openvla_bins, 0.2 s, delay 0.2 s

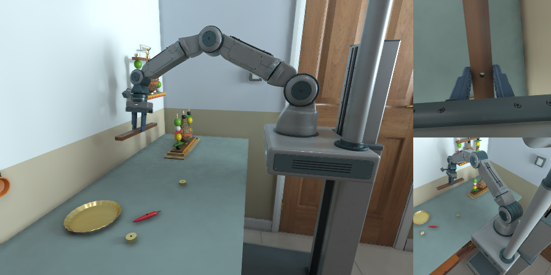R -307 -40 978, -7 99 9, -96 -9 27, 32. Base. Camera 434, 1 -96 -28

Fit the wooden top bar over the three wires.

152 99 131 126 125 127 1 128 128 128
